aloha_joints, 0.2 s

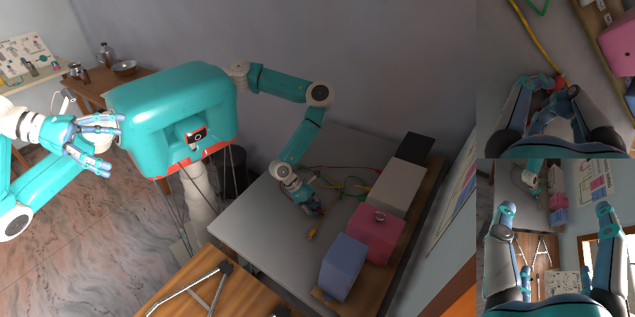R joints 51 69 18 120 -62 91 -92, 339 -261 501, 38 76 -53, 92 -37 12, 126, tips 0 -73 123, 72 0 123, 0 72 123, -72 0 123. L joints 77 45 -108 109 30 -79 -49, 497 263 14, 61 33 -72, 64 34 69, 0, tips 0 -16 98, 10 0 120, 0 16 74, -11 0 121. Torso joints 455. Base. Camera 884 -272 834, -65 38 -65, 57 81 -10
[1.340, 0.792, -1.890, 1.894, 0.527, -1.370, -0.859, 0.00, 0.000, -0.016, 0.098, 0.010, 0.000, 0.120, 0.000, 0.016, 0.074, -0.011, 0.000, 0.121, 0.889, 1.209, 0.311, 2.098, -1.077, 1.582, -1.607, 1.00, 0.000, -0.073, 0.123, 0.072, 0.000, 0.123, 0.000, 0.072, 0.123, -0.072, 0.000, 0.123, 0.455, 0.000, 0.000, 0.000]

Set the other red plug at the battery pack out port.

[1.374, 0.825, -1.876, 1.941, 0.557, -1.388, -0.875, 0.00, 0.000, -0.024, 0.085, -0.006, 0.000, 0.109, 0.000, 0.017, 0.079, 0.005, 0.000, 0.110, 0.889, 1.209, 0.311, 2.098, -1.076, 1.582, -1.607, 1.00, 0.000, -0.073, 0.123, 0.072, 0.000, 0.123, 0.000, 0.072, 0.123, -0.072, 0.000, 0.123, 0.455, 0.000, 0.000, 0.000]
